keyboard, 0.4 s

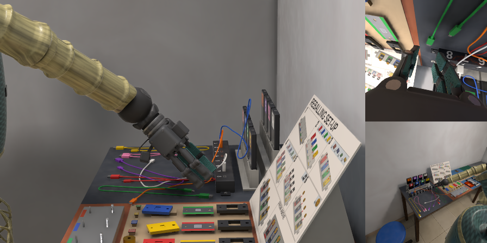R 36 460 1382, 69 71 -15, 21 0 98, 42. Base. Camera 521, -1 23 97, 100 3 0

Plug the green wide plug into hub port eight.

> a1 f2 w1 l1 x17
